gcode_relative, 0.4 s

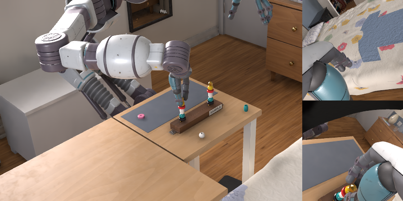R 655 -489 125, 2 1 -100, -26 96 0, 20, tips 22 38 153, 34 78 155, 9 78 155. L 744 -52 269, 0 0 -100, -100 0 0, 119, tips 22 14 152, 30 -130 154, 6 -130 154. Camera 1356 -1842 1058, -44 73 -52, 87 48 -7

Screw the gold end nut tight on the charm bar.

T1 G91 G1 X1.9 Y2.1 Z0.6 A-0.1 B-0.2 C33.5 S11.1
T1 M100 (thumb) 0.0 4.9 0.0
T1 M100 (index) 0.0 -6.0 0.0
T1 M100 (middle) 0.0 -4.9 0.0
